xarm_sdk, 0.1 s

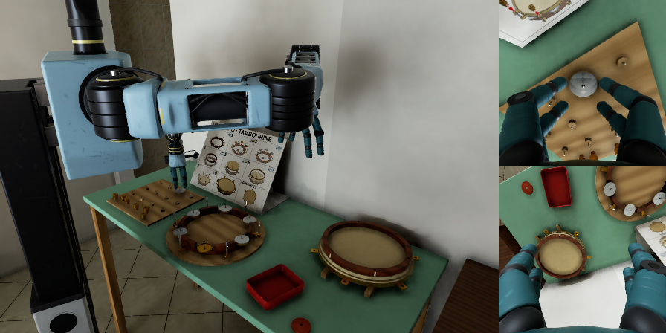R 522 -125 364, 0 0 -100, 0 100 0, 112, tips 19 -66 131, 19 66 131, -19 66 131, -19 -66 131. L 332 439 56, 0 0 -100, -16 -99 0, 40, tips 18 28 131, 19 -28 131, -19 -28 131, -19 28 131. Base. Camera 8 -817 651, 43 82 -38, 89 -46 0
right.set_servo_cartesian([521.7, -125.4, 363.8, -179.9, -0.1, 179.9])
right.set_gripper_position(850)
right.move_thumb(18.6, -65.9, 131.2)
right.move_index(18.6, 65.7, 131.2)
right.move_middle(-18.6, 65.7, 131.2)
right.move_ring(-18.6, -65.7, 131.2)
left.set_servo_cartesian([331.7, 439.0, 56.5, 179.8, -0.3, -9.5])
left.set_gripper_position(305)
left.move_thumb(18.4, 28.3, 130.9)
left.move_index(18.6, -28.0, 131.4)
left.move_middle(-18.6, -28.0, 130.7)
left.move_ring(-18.6, 27.8, 130.5)
base.move(0.0, 0.0, 0.0)

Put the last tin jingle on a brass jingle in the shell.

right.set_servo_cartesian([521.7, -125.4, 363.8, -179.9, -0.1, 180.0])
left.set_servo_cartesian([331.8, 439.4, 48.6, 179.8, -0.3, -9.5])
left.set_gripper_position(302)
left.move_index(18.6, -27.9, 131.5)
left.move_middle(-18.6, -27.3, 130.6)
left.move_ring(-18.6, 28.0, 130.5)
base.move(0.0, -0.1, 0.0)
